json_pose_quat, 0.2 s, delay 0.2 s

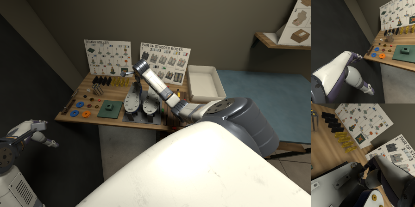R 629 -315 134, -1 -1 -100, 94 -34 -1, 10, tips 14 29 124, 15 65 125, 6 43 70, -10 39 63, -22 40 57. L 497 197 253, 18 -9 -98, -98 -8 -18, 96, tips 15 12 123, 21 -106 124, 4 -106 125, -13 -107 122, -28 -104 102. Base. Head -40 54. Camera 106 -46 671, 45 -37 -81, -64 -77 0
{"right": {"position": [0.629, -0.315, 0.134], "rotation": [0.001, 0.818, 0.575, -0.007], "gripper": 0.010, "thumb": [0.014, 0.029, 0.124], "index": [0.015, 0.065, 0.125], "middle": [0.006, 0.043, 0.070], "ring": [-0.010, 0.039, 0.063], "little": [-0.022, 0.040, 0.057]}, "left": {"position": [0.497, 0.197, 0.253], "rotation": [0.028, -0.730, 0.676, -0.100], "gripper": 0.096, "thumb": [0.015, 0.012, 0.123], "index": [0.021, -0.106, 0.124], "middle": [0.004, -0.106, 0.125], "ring": [-0.013, -0.107, 0.122], "little": [-0.028, -0.104, 0.102]}, "base": [0.000, 0.000, 0.000], "head": [-0.689, 0.948]}

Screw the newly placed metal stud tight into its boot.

{"right": {"position": [0.629, -0.314, 0.135], "rotation": [-0.003, 0.474, 0.881, -0.002], "thumb": [0.015, 0.029, 0.124], "middle": [0.007, 0.043, 0.072], "ring": [-0.010, 0.040, 0.066], "little": [-0.022, 0.040, 0.059]}}
